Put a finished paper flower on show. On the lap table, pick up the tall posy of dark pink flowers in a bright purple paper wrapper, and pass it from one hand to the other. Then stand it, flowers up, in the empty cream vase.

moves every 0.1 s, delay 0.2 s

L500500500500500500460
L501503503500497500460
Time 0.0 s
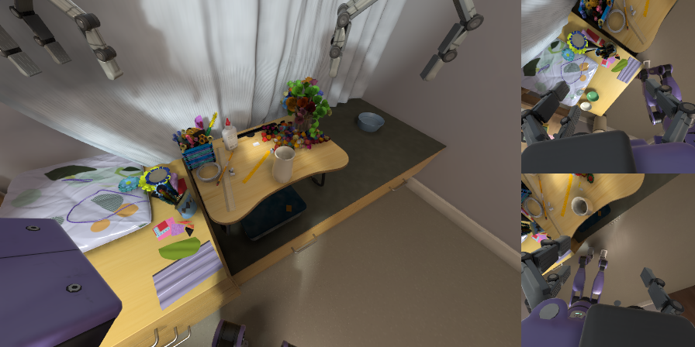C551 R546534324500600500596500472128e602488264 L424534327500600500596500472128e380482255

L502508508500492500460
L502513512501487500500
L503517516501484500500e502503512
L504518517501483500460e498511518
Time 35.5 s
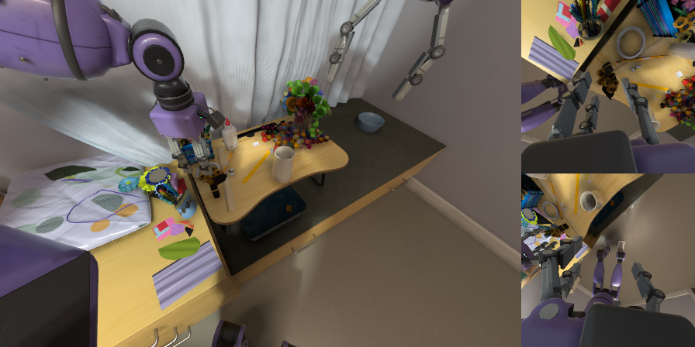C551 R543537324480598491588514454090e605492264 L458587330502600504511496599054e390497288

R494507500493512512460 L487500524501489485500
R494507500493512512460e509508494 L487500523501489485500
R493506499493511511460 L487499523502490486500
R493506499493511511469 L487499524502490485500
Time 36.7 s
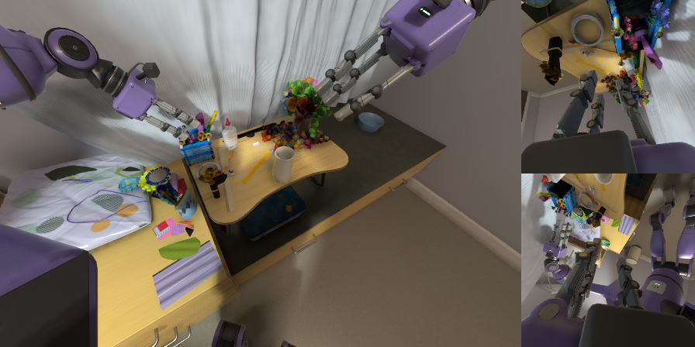C551 R534546324428568487540526412038e616507258 L442583361559577524462500593032e368521272

R494506500493511512500 L487498524502489486500
R494506500493511512500 L487498524502489486500e495523497
R494506500493511512500 L486499524502489485500e494535497
R494506501493512511500e505507493 L487501523502489485500e495543496
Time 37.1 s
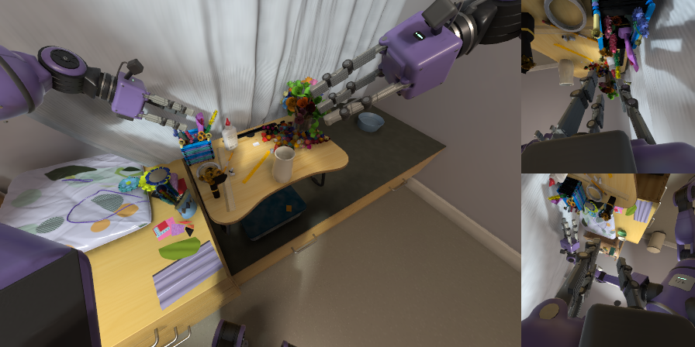C551 R531548324416554494520521404038e621512253 L437582371570563535449508586032e367525271

R494506501493512511500e507508488 L488508523502490486500e499551498
R494506500493511512500 L491517521502491487500e503557500
R494507500493511512500 L497526513501494492500e506551501
R494506501494511511500 L501530506
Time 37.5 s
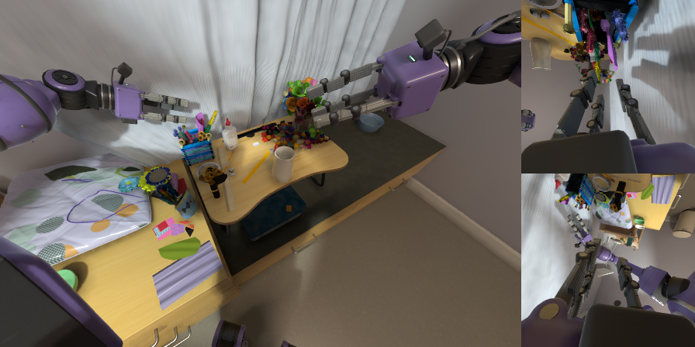C551 R528551325408538505500512401038e624516249 L431584381575545548440519577032e365543270

R496505500495510509500 L502519501
R497504500495508508500
L500500500
hold
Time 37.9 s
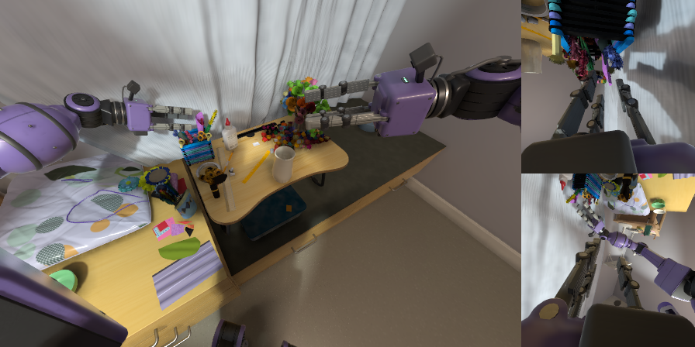C551 R526553325405525517483502401038e627521244 L432593384576541551438521575032e367558270

R500500500500500500500
hold
L501500501
L507506507
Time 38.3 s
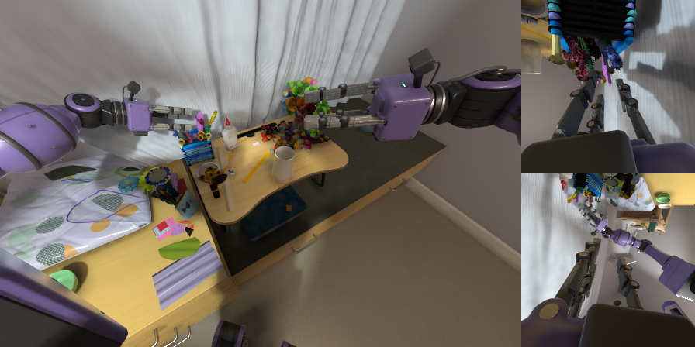C551 R526554325404523518481500402038e628522243 L431593384575542551438521575032e367558270

L514512513
L516513513
L514509510
R500500500 L512507508
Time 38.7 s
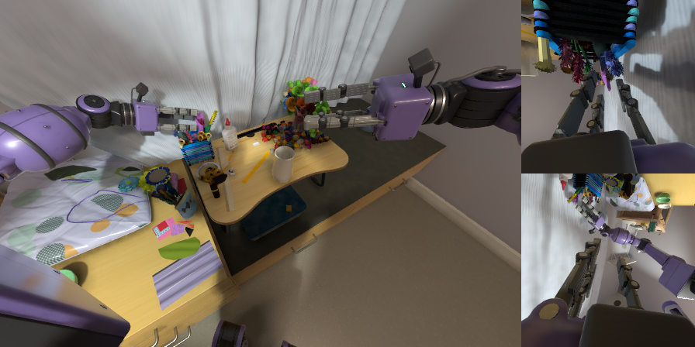C551 R526554325404523518481500402038e628522243 L436596387576542551438521575032e369561274

L511505507
L507504504
hold
hold
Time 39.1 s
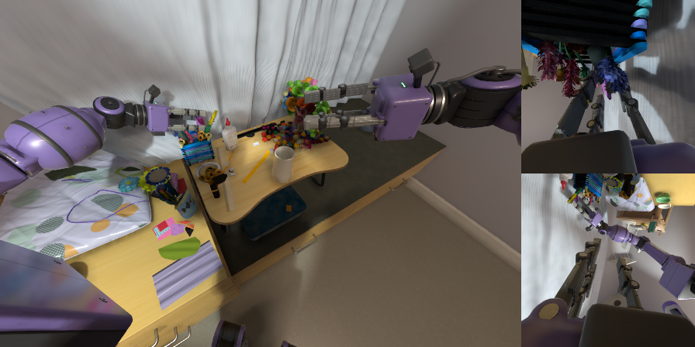C551 R526554325404523518481500402038e627522243 L441599391576542551438521575032e373564278

hold
L500500500500500500468
hold
hold
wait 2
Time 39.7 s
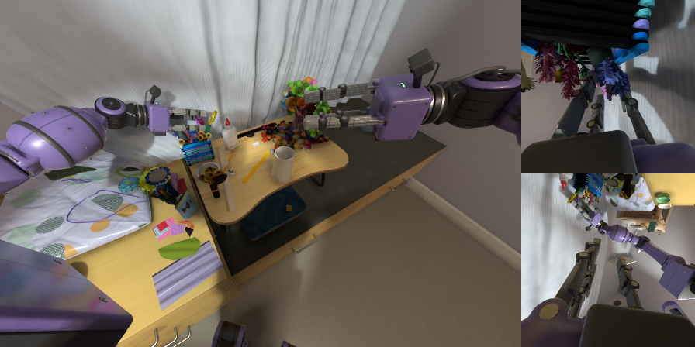C551 R526554325404523518481500402038e627522243 L441599391575542551438521575032e373564278

hold
hold
hold
hold
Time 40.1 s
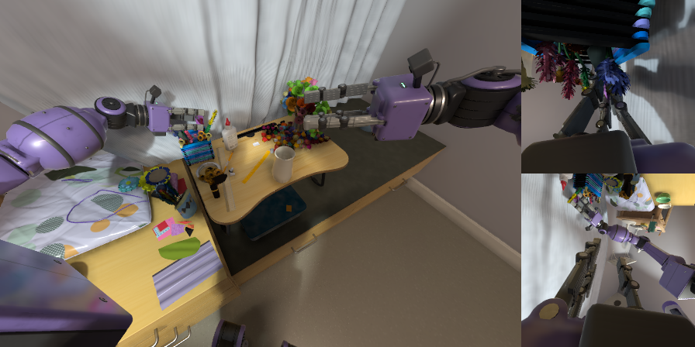C551 R526554325404523518481500402038e627522243 L441599391575542551438521575004e373564278

hold
L499493500
L499485500
L500477500
